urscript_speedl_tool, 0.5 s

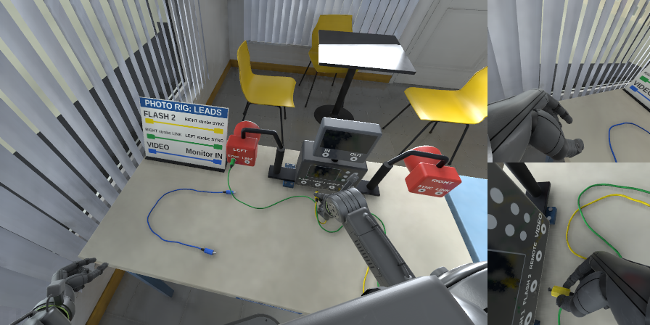R 249 632 377, -38 53 76, 60 76 -24, 4, tips 13 28 104, 13 51 105, 6 38 53, -9 36 47, -19 35 43. L -351 556 149, 37 63 68, 93 -17 -34, 15, tips 12 -20 104, 12 -59 105, 6 -37 63, -8 -34 56, -18 -33 50. Base. Head -15 50. Camera 685, 0 77 64, 100 0 0

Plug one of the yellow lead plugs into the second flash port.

speedl(in_tool([0.034, -0.002, 0.024, 0.05, 0.07, -0.06]), a=5) # right
rq_move(255) # right
set_thumb([0.000, 0.000, 0.000]) # right
set_index([0.000, 0.000, 0.000]) # right
set_middle([0.000, 0.000, 0.000]) # right
set_ring([0.000, 0.000, 0.000]) # right
set_little([0.000, 0.000, 0.000]) # right
speedl(in_tool([0.000, 0.000, 0.000, 0.00, 0.00, 0.00]), a=5) # left
rq_move(206) # left
set_thumb([0.000, 0.000, 0.000]) # left
set_index([0.000, 0.000, 0.000]) # left
set_middle([0.000, 0.000, 0.000]) # left
set_ring([0.000, 0.000, 0.000]) # left
set_little([0.000, 0.000, 0.000]) # left
set_base([0.000, 0.000, 0.000])
set_head([0.00, 0.00])
